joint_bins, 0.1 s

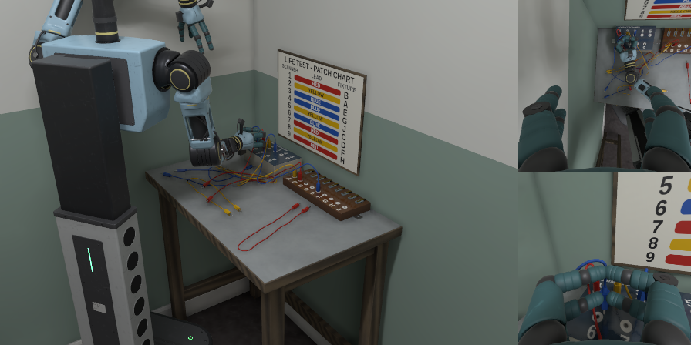R joints 11 1 -19 64 76 38 24, 629 -218 117, 95 -32 -4, -32 -95 0, 0, tips 19 -4 110, 19 6 110, -19 9 108, -19 -9 108. L joints 155 -7 -126 80 -32 71 -64, 446 -61 500, 29 2 -96, -52 -84 -17, 112, tips 19 66 131, 19 -66 131, -19 -66 131, -19 66 131. Torso joints 794. Base. Camera -1132 -926 853, 84 34 -43, 37 -93 -2

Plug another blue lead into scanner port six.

129 127 127 126 127 129 129 0 128 128 128 128 128 128 128 128 128 128 128 128 128 128 128 128 128 128 128 255 128 128 128 128 128 128 128 128 128 128 128 128 128 128 128 128
